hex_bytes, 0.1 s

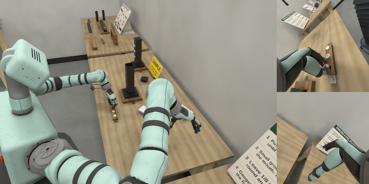R 163 517 447, 0 100 0, 100 0 -2, 81, tips 13 -10 103, 18 89 104, 3 90 105. L -165 809 897, 1 100 1, -73 0 69, 10, tips 13 -27 104, 18 -49 105, 4 -50 105. Base. Camera 850, 0 61 79, 100 -1 0

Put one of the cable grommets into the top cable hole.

8008008008008008000008008008008008008008008008007BE81A79983D73D834FFF7FA81780C7FE7EE8088057F880C800800800
